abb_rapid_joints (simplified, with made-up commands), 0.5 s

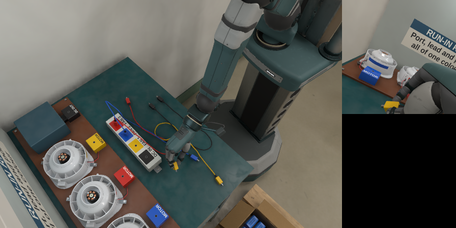R joints -14 43 123 -45 18, 606 161 77, 33 27 -90, 94 -2 34, 2, tips 16 34 124, 16 57 125, 7 45 63. Torso joints 652. Camera 793 427 914, -29 -44 -85, -83 56 -1
MoveAbsJ [-13.9,43.1,122.6,-44.5,17.7], v10, fine, tool0;
g_MoveTo 2.0;
Set_thumb [15.6,34.3,124.0];
Set_index [16.0,57.4,125.1];
Set_middle [6.7,45.2,62.8];
Set_torso [652.1];

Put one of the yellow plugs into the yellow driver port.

MoveAbsJ [-8.1,40.2,117.1,-31.7,-20.7], v200, fine, tool0;
g_MoveTo 0.0;
Set_thumb [20.2,65.9,108.9];
Set_index [22.5,26.4,107.3];
Set_middle [6.7,45.2,63.0];
